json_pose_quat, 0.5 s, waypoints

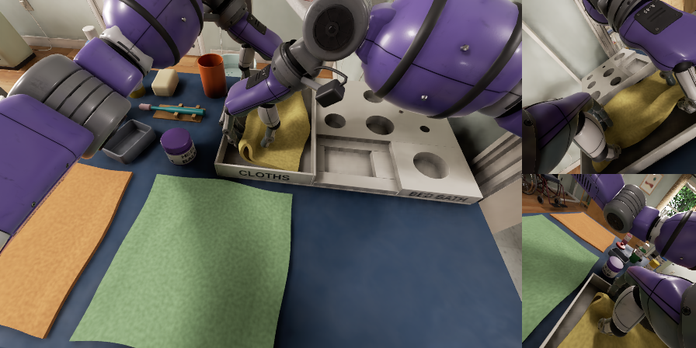R 479 67 41, 0 0 -100, 0 100 0, 34, tips 15 22 124, 21 71 125, 4 71 126, -13 71 122. L 635 67 43, 0 -1 -100, 0 100 -1, 34, tips 15 -22 125, 21 -71 125, 4 -71 125, -13 -71 122. Base. Head 8 56. Camera 198 10 354, 55 8 -83, 14 -99 0
{"right": {"position": [0.479, 0.067, 0.041], "rotation": [0.001, 0.000, -1.000, 0.002], "gripper": 0.034, "thumb": [0.015, 0.022, 0.124], "index": [0.021, 0.071, 0.125], "middle": [0.004, 0.071, 0.126], "ring": [-0.013, 0.071, 0.122]}, "left": {"position": [0.635, 0.067, 0.043], "rotation": [0.002, 0.000, -1.000, 0.003], "gripper": 0.034, "thumb": [0.015, -0.022, 0.125], "index": [0.021, -0.071, 0.125], "middle": [0.004, -0.071, 0.125], "ring": [-0.013, -0.071, 0.122]}, "base": [0.000, 0.000, 0.000], "head": [0.138, 0.978]}

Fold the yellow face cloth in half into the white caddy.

{"right": {"position": [0.478, 0.096, 0.085], "gripper": 0.035, "middle": [0.004, 0.072, 0.125], "ring": [-0.013, 0.072, 0.122]}, "left": {"position": [0.636, 0.097, 0.087], "rotation": [0.002, -0.001, -1.000, 0.002]}, "head": [0.138, 0.975]}
